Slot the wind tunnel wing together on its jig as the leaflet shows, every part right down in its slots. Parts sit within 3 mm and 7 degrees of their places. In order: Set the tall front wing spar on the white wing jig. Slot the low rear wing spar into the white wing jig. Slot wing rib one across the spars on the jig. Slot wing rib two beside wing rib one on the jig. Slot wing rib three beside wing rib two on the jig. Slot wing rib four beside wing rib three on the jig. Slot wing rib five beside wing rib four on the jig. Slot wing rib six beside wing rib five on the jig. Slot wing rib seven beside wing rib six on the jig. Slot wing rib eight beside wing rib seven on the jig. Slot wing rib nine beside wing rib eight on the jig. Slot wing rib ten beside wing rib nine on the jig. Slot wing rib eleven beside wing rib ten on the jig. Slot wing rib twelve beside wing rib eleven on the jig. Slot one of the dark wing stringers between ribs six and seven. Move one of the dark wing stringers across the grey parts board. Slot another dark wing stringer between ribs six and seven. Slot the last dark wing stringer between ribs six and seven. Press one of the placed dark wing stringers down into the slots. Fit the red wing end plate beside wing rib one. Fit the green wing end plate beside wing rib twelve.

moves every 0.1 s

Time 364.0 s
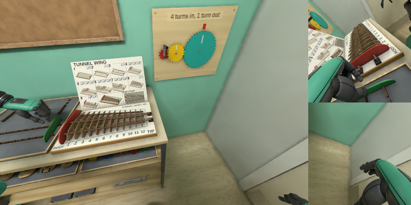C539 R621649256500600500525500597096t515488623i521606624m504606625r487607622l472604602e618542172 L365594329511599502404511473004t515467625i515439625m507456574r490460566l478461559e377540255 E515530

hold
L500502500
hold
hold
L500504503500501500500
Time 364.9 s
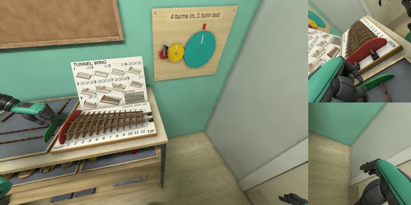C539 R621649256500600500525500597096t515488623i521606624m504606625r487607622l472604602e618542172 L365601331511599502404511475004t515467625i515439625m507456574r490460566l478461559e377541258 E515530

L500508500
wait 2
L500500500
hold
Lt500496500i500502500
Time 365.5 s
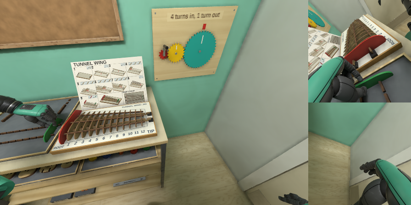C539 R621649256500600500525500597096t515488623i521606624m504606625r487607622l472604602e618542172 L365603331511599503404511475004t515467625i515439625m507456574r490460566l478461559e378542259 E515530

Lt500494499i501504500
hold
Lt500495500i501504500
Li500504500
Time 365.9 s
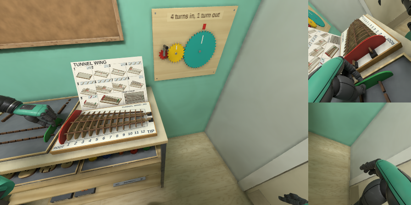C539 R621649256500600500525500597096t515488623i521606624m504606625r487607622l472604602e618542172 L365603331511599503404511475000t515461624i516443625m507456574r490460566l478461559e378542259 E515530

Lt500497500i500504500
Lt500499499i500502499
Lt501494498i501505498m500500498r500500498l501500499
Lt501493497i501506497m500500497r500500497l501500497
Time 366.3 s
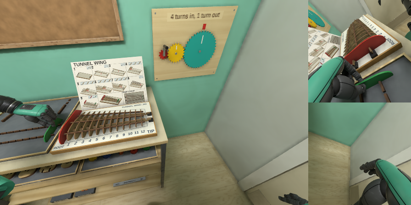C539 R621649256500600500525500597096t515488623i521606624m504606625r487607622l472604602e618542172 L365603331511599503404511475000t515461624i516445625m507456574r490460566l478461559e378542259 E515530

Li501506498m500500497
Lm500500497r500500497
Lm500500497r500500497l500500498
Lt500494498m500500497l500500498
Lm500500497r500500497l500500498
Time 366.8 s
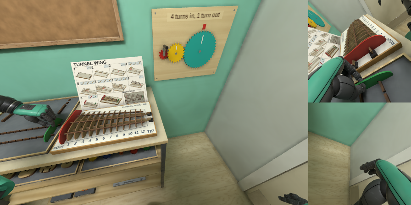C539 R621649256500600500525500597096t515488623i521606624m504606625r487607622l472604602e618542172 L365603331511599503404511475000t515460624i516445625m507456568r491460561l479461555e378542259 E515530

Lm500500497l500499498
hold
L501499499m500499498r499499498l500499498
hold
L500499500
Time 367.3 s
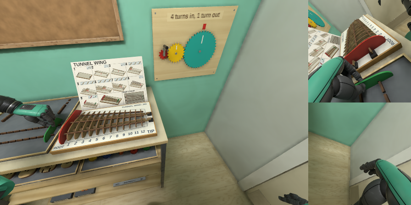C539 R621649256500600500525500597096t515488623i521606624m504606625r487607622l472604602e618542172 L365603331511599503404511475000t515460624i516445625m507455565r490459558l478459552e378542259 E515530

Li501506498m500500499r500498499
hold
L500494500
L500483500
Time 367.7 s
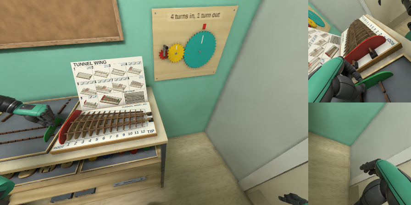C539 R621649256500600500525500597096t515488623i521606624m504606625r487607622l472604602e618542172 L365602331511599503404511475000t515460624i516445625m507455565r490458557l478459552e378542259 E515530

L500469499
L500457499
L504450500
L511449501499500500500
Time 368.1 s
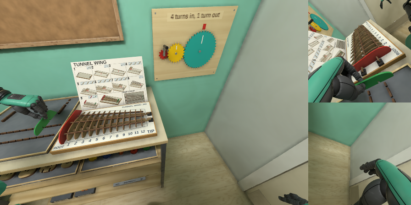C539 R621649256500600500525500597096t515488623i521606624m504606625r487607622l472604602e618542172 L366586331510599503404511475000t515460624i516445625m507455565r490458557l478459552e377540256 E515530

L524460503
L540479505498501500500
L552493507
L556499507498500499500
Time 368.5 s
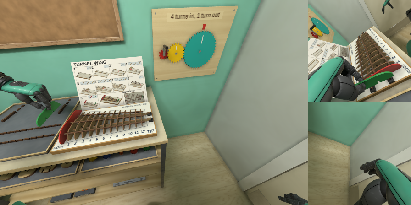C539 R621649256500600500525500597096t515488623i521606624m504606625r487607622l472604602e618542172 L377576332510600501404510475000t515460624i516445625m507455565r490458557l478459552e376538253 E515530

L556499507498500499500
L557500507498500499500
L557500507498500499500
L557501507498500499500
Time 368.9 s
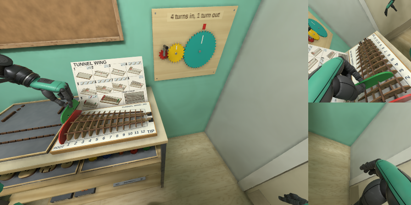C539 R621649256500600500525500597096t515488623i521606624m504606625r487607622l472604602e618542172 L403575336510599498404509475000t515460624i516445625m507455565r490458557l478459552e376538253 E515530

L556500507498500499500
L556500507498500499500
L556500507
L556500506499501499500
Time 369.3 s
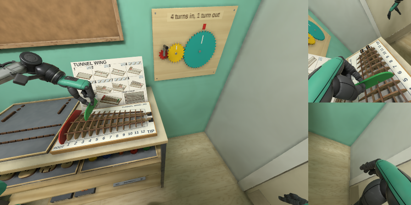C539 R621649256500600500525500597096t515488623i521606624m504606625r487607622l472604602e618542172 L427576339511599494404509475000t515460624i516445625m507455565r490458557l478459552e378539259 E515530

L556499506498501499500
L556499507
L556500507498500500500e513503529
L556500507e516501530
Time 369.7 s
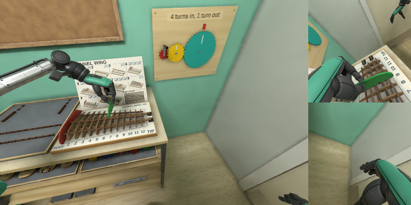C539 R621649256500600500525500597096t515488623i521606624m504606625r487607622l472604602e618541172 L450576342511599491403508476000t515460624i516445625m507455565r490458557l478459552e383541271 E515530

L556499507499500499500
L556500506498500499500
L555502506
L554506507499500500500
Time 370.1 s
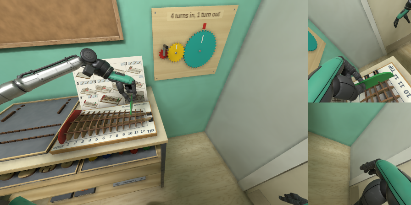C539 R621648256500600500525500597096t515488623i521606624m504606625r487607622l472604602e618541172 L473575345511599489403508476000t515460624i516445625m507455565r490458557l478459552e391542284 E515530

L543517505499500500500
L525532503e512508511
L509538501e503508502
L501533500
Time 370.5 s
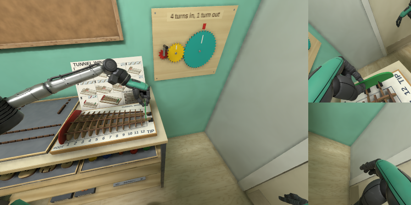C539 R621649256500600500525500597096t515488623i521606624m504606625r487607622l472604602e617541172 L485587347511599487403508476000t515460624i516445625m507455565r490458557l478459552e397545291 E515530

L499521500
L500509500
L500502500
hold
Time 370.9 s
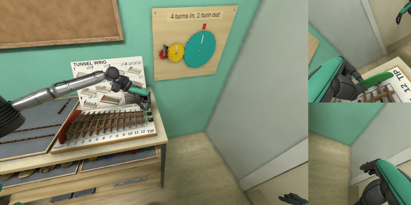C539 R621649256500600500525500597096t515488623i521606624m504606625r487607622l472604602e618541172 L485592347511599488403508476000t515460624i516445625m507455565r490458557l478459552e398546291 E515530

hold
L497500502499498498500
L495500505499496496500
L494500506499496495500
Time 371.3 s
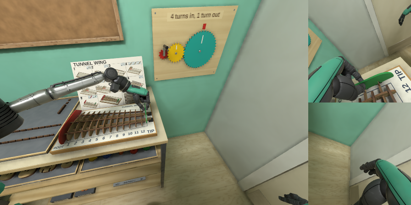C539 R621649256500600500525500597096t515488623i521606624m504606625r487607622l472604602e618541172 L484592348515598487405511472000t515460624i516445625m507455565r490458557l478459552e397547290 E515530

L495499505499496496500
hold
L499499501500499499500
hold
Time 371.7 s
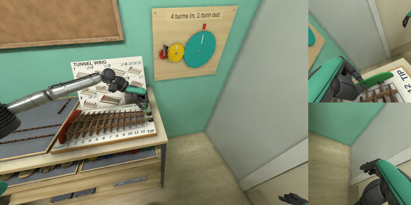C539 R621649256500600500525500597096t515488623i521606624m504606625r487607622l472604602e618541172 L483592349518597487406514469000t515460624i516445625m507455565r490458557l478459552e396547289 E515530

hold
L500500500
L500502500
L500504499500501500500
L500505499
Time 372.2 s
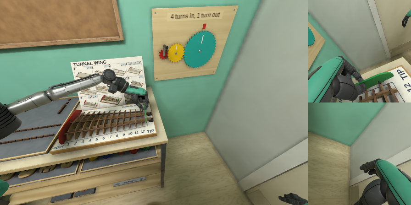C539 R621649256500600500525500597096t515488623i521606624m504606625r487607622l472604602e618541172 L483593349518597487406514470000t515460624i516445625m507455565r490458557l478459552e396548289 E515530

L500505500
L500505499502500501500
L500504498505500501500
L500503497507500501500t502494499
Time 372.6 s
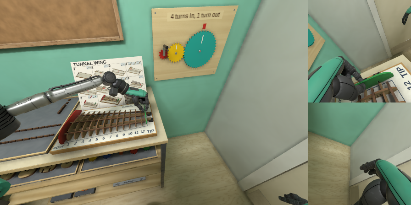C539 R621649256500600500525500597096t515488623i521606624m504606625r487607622l472604602e618541172 L483595349517598491405514471000t515460624i516445625m507455565r490458557l478459552e395548288 E515530

L500502496507500501500
L500502497507500501500
L501503497506500501500
L500504498504500500500
